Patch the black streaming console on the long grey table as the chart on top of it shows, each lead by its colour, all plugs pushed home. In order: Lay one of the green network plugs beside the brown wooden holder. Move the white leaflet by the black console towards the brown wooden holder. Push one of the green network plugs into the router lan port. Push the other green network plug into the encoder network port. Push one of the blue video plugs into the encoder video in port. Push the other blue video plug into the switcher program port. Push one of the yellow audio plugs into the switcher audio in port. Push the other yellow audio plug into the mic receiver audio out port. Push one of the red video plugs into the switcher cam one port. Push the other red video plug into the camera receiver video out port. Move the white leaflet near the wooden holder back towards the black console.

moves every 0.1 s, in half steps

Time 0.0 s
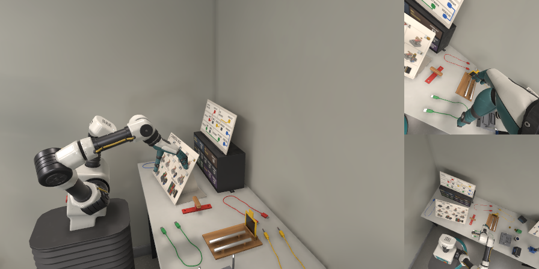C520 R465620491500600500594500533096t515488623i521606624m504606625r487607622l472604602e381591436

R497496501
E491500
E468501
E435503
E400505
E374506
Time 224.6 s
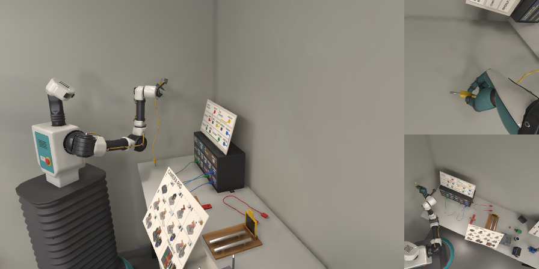C520 R427568681469467589555571545001t515536624i518560626m507545563r490543555l478541551e398640612

R490504497499502487500
R490502497498502485500t502512496
R493502496498502485500
R491502495498504485500
R491502495499504487500
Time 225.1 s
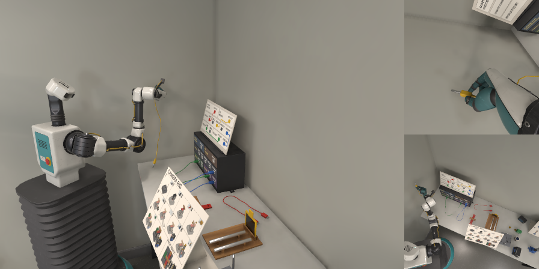C520 R425570680468472591564564542001t516536624i516560626m507545563r490543555l478541551e395642613

R490504497499502487500
R493504496498502487500
R493504496498504485500
R492504493498504485500
R490506491499504483500
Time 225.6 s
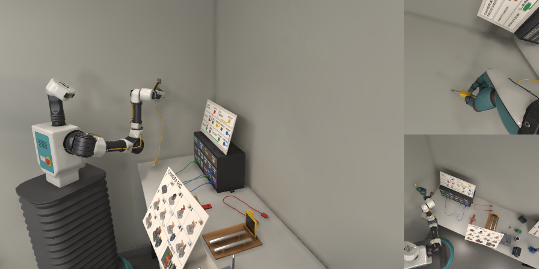C520 R424572679467478592573556540001t516536624i516560626m507545563r490543555l478541551e392644614

R490508485495504480500
R490512476495506474500
R491516466494508469500
R491522460492510464500t500512496
R490530449489512459500
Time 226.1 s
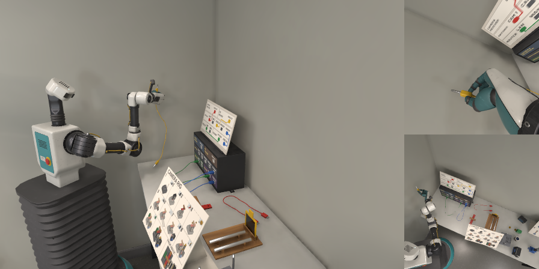C520 R423577673469490595587538532001t516536624i516560626m507545563r490543555l478541551e389649614

R492534441487514457500t500513496i502485495
R500544435483518460500t501512496i502487495
R509552434480522463500t502515495i503484494
R518562437477526471500t502518493i503482493
R528566439474530476500t502520492i503480492
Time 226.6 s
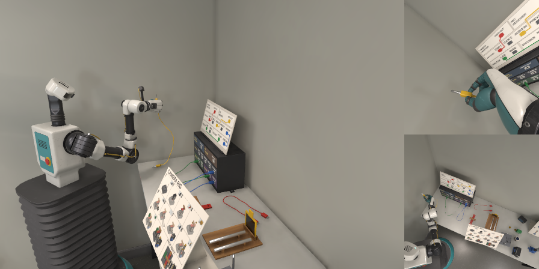C520 R425591657486513598599510513001t515536624i516559625m507545563r490543555l478541551e384660610

R538574440471534483500t503523491i504477491
R544578440470536489500t503525490i505475489
R548584441466540494500t503526489i505474488
R550586444463542500500
R549590452462540503500i505474488
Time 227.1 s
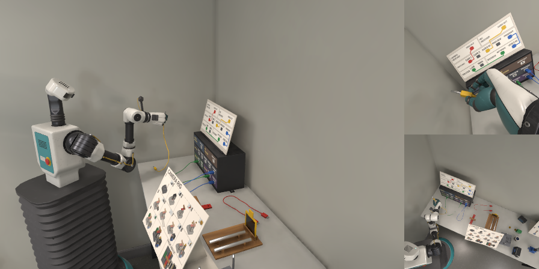C520 R439613641519540590598500479000t515537624i516559625m507545563r490543555l478541551e380670604

R551590461463538506500
R553592467462538510500
R555592474463538512500
R555592483465536513500
R557594489467534513500
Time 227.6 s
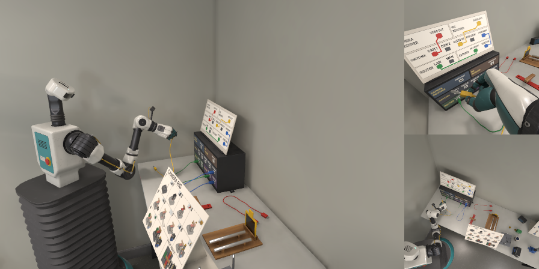C520 R454638632539568562586496450000t515536624i516559625m507545563r490543555l478541551e381677595

R557594489473534515500
R556590487479536515500t502519492i503481492
R554582480486538513500t502516494i502484494
R553574476490538512500t502513495i502486495
R550564471495542509500t502512496i502488496
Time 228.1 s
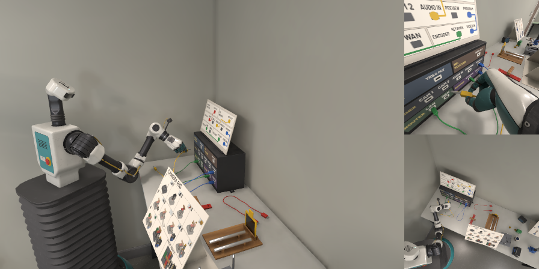C520 R469662627545582535567496426001t515536624i516559625m507545563r490543555l478541551e388679589

R547554468501542504500
R539544467504540501500t502515495i503485495
R532532470504536501500t502513496i502488496
R516514480504522501500
R504502493
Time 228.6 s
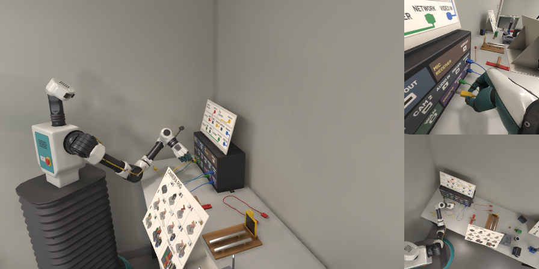C520 R479673619552583522540499408001t515536624i516559626m507545563r490543556l478541551e394677586

hold
hold
hold
hold
R500496500
R499496502
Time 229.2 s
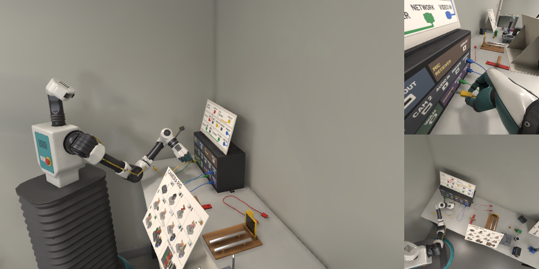C520 R480674619552583522540499408001t515536624i516559626m507545563r490543555l478541551e394677586

hold
hold
hold
R505502489501510498500
R510510480501518496500
R510510480501518496500
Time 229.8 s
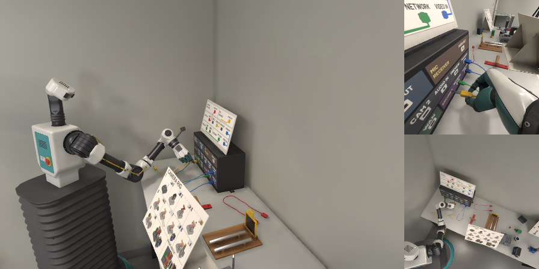C520 R481675618554582519535499406001t515536624i516559626m507545563r490543555l478541551e395676586

R506506487502512499500
R502500494
hold
hold
hold
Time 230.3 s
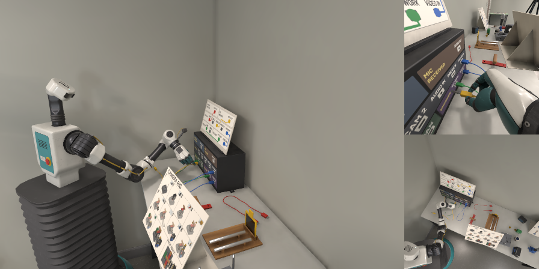C520 R482676616555582517530500404001t515536624i516559626m507545563r490543555l478541551e396676585

hold
R501496504500502500500
R504498509499504502500
R508498517499504502500
R511498520499506502500
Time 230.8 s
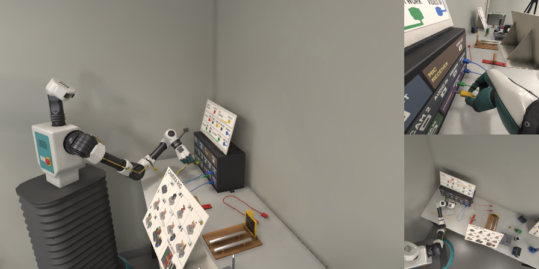C520 R484677618555582515527500404001t515536624i516559626m507545563r490543555l478541551e397674588

R513496520
R512496516499504502500
R510496509
R511496505
R508496502
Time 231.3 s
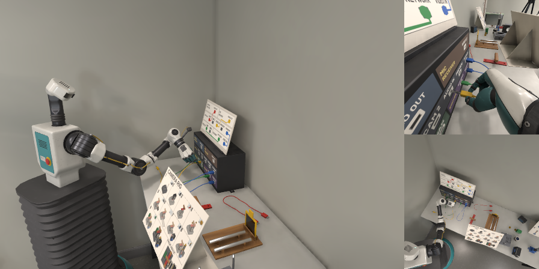C520 R488677621554583514525500403001t515536624i516559626m507545563r490543556l478541551e399669592

R506496502
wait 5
R496496499
hold
hold
R500496500
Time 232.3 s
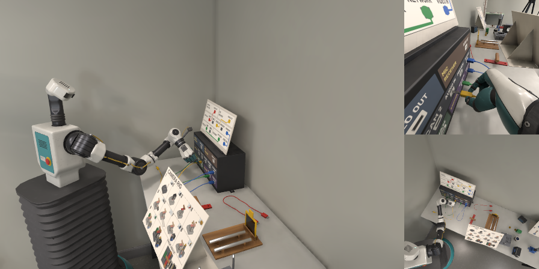C520 R488677622554583514525500403001t515536624i516559626m507545563r490543555l478541551e400668592

R504496501
R506494502
R506494502
hold
hold
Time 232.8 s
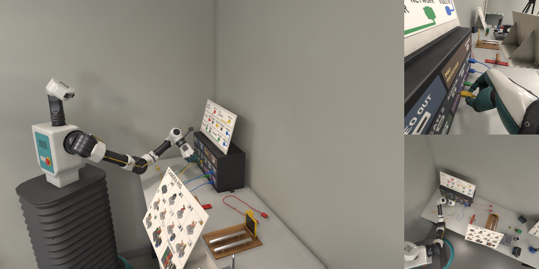C520 R490676622554583514525500403001t515536624i516559626m507545563r490543555l478541551e401667592

Rt502515495i503485495
Rt502518493i503482493
Rt503524490i504477490
Rt505534483i506467482r500500501
Rt504527488i505473487r499500500
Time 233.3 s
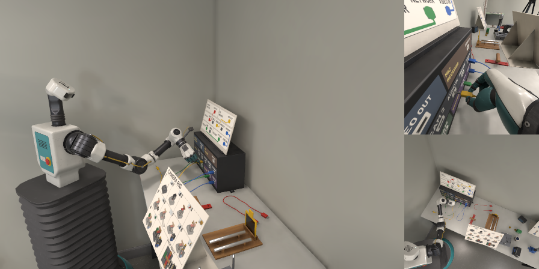C520 R490677622554583514525500403000t514537624i516559625m507545563r490543556l478541551e401667592

R499496502t504527488i505473487r500500499
R503496505t505531485i506469484
R507496506501502498500t506534482i506466481r501500500
R508496507t507537479i508463478
R508496507t507537480
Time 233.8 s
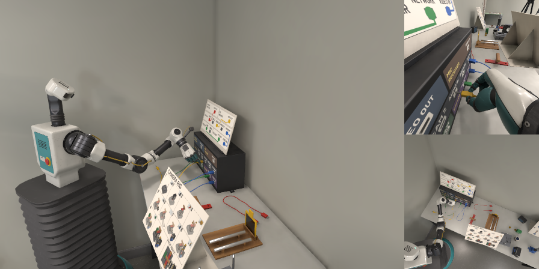C520 R491676623555583513524500403000t514537623i516559625m507545563r490543556l478541551e401665593

R507496506r499500500
hold
hold
R505496506
R508496509500500500500
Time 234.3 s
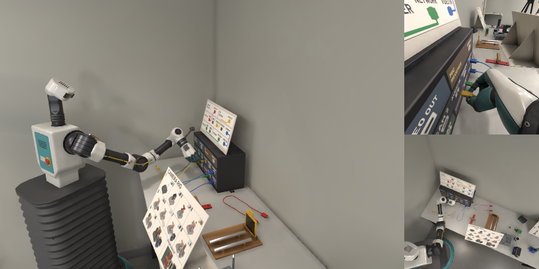C520 R492677623554583513523500403000t514537624i516559625m507545563r490543556l478541551e402664594

R512496510
R515494513
R519496514
R521496514t510535481
R521496512t509534481
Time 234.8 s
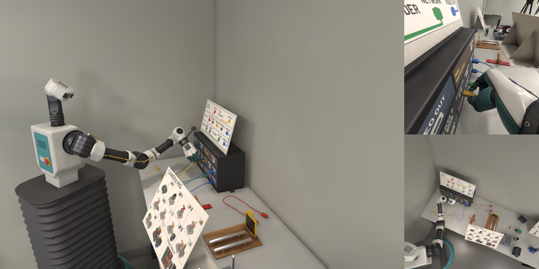C520 R494676625554583512522499403000t511540623i515561626m507545563r490543556l478541551e403660596

R518496511501500498500
hold
hold
hold
R503496505502496499500
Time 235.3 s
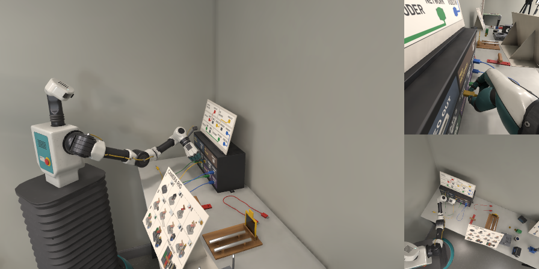C520 R495676625554583511521499402000t509541622i515562626m507545563r490543556l478541551e404658597

R498496501
R492498500
R488498497500496500500
hold
hold
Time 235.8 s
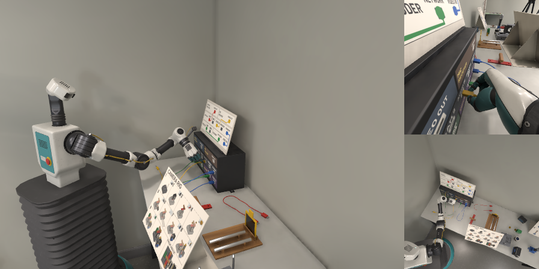C520 R495677625554583513524500403000t512540623i515562626m507545563r490543556l478541551e403662595

hold
Rt504518493i504478492
Rt499500500i500499500
Rt500498500i499502500
Rt499496499i498504499
Rt500489500i499508499m500500502r500499502l500499501
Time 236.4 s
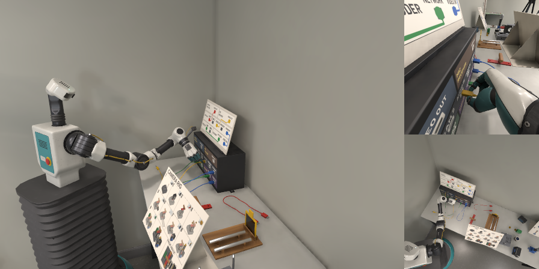C520 R494677625554583513524500403003t512537623i515565626m507545563r490543556l478541551e403662595

Rt502488501i500508499m500497504r501497503l500498505
Rt503492501i500502500m500498507r500498506l500499504
Rt502497501i500498500m499499507r500499504
Rm499501506l501499504
Rm500500502r500500502l501499504
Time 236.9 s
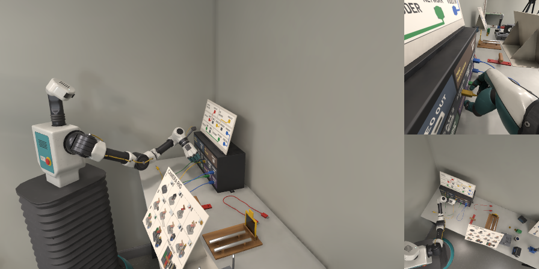C520 R494677625554583513524500403015t514526624i515569625m506542571r490540562l478540556e403662595

R494490498t501500500m500501502r500500502
R488482497m500501502r500500502
R480470503502496501500r500500502l500500501
R471458513502490501500r500500502
R467448528503478503500r500500502
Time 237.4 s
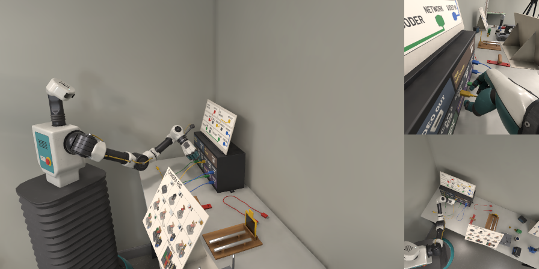C520 R491672626553583516527501404015t515526624i515569625m506543574r490540565l478539559e402663595

R464444546507468506500
R463440562509458505500
R464440575510450503500
R463440577508446500500
R460440574507444496500
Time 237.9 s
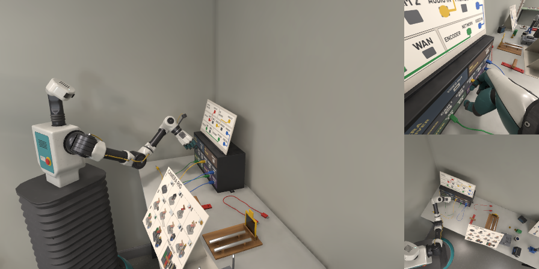C520 R482658643540583539560508421015t515526624i515569625m506543574r490540566l478539560e397662600

R456454566506444495500
R454482558503446497500
R451520548500444500500
R447554539496444501500
R442576527495444503500
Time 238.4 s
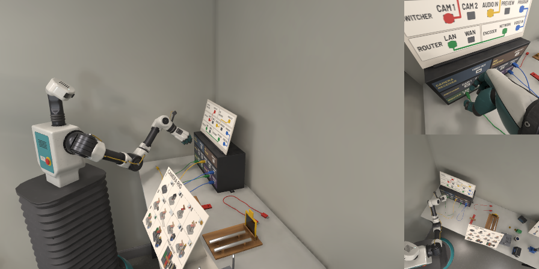C520 R470658658517582554591508459015t515526624i515569625m506543574r490540566l478539560e391667600

R436586521496444501500
R429588515498444499500
R421586513498444499500
R417578507501444498500
R412572502503444497500
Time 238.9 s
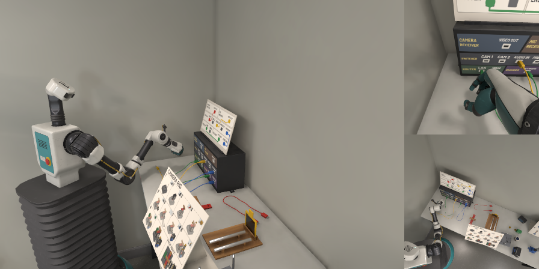C520 R451680662490584554600507507015t515526624i515569625m506543574r490540566l478539560e381683588

R414564496506448495500
R419552491508454494500
R436536492508464494500
R454524493505476497500
R472512496502486499500
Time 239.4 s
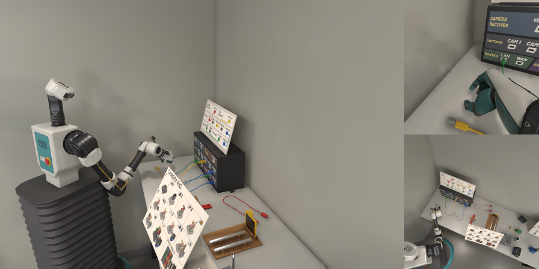C520 R432693660475582552591501542015t515526624i515569625m506543574r490540566l478539560e371693576

hold
hold
hold
hold
hold
B496501500
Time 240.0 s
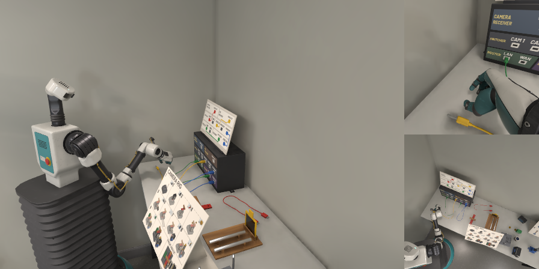C520 R431694660474582551590501544015t515526624i515569625m506543574r490540566l478539560e370693575

B484505500
B469509500
B460512501
B460512501
R496496499 B470509500
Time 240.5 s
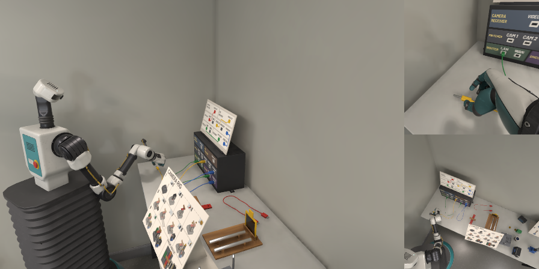C520 R418693649474582552589500545015t515526624i515569625m506543574r490540566l478539560e358693565

hold
hold
hold
hold
hold
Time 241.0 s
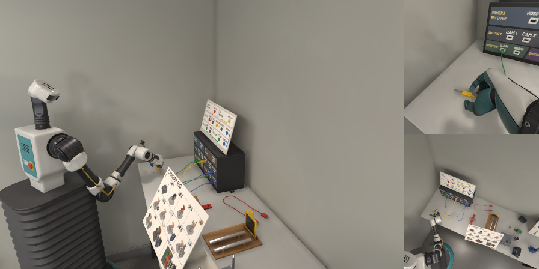C520 R417695649473582551590501544015t515526624i515569625m506543574r490540566l478539560e356693563

hold
hold
hold
hold
hold
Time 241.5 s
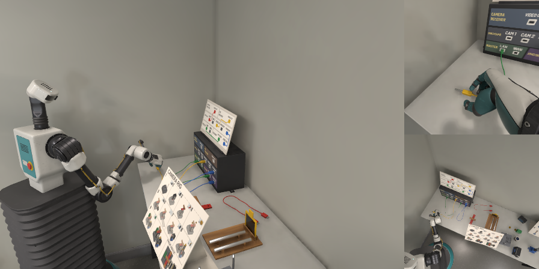C520 R416694648474582551590501544015t515526624i515569625m506543574r490540566l478539560e356693563

hold
R496494499
R498494499
R500492500
R501492498501500498500
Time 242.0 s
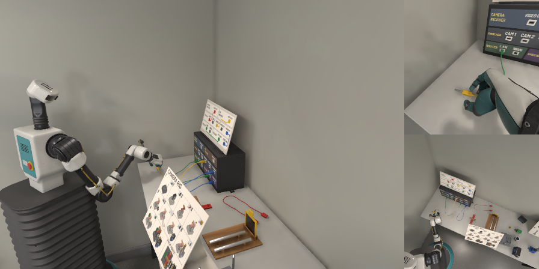C520 R416693648474582551590501545015t515526624i515569625m506543574r490540566l478539560e356693563

R501490498
hold
hold
hold
R501502504
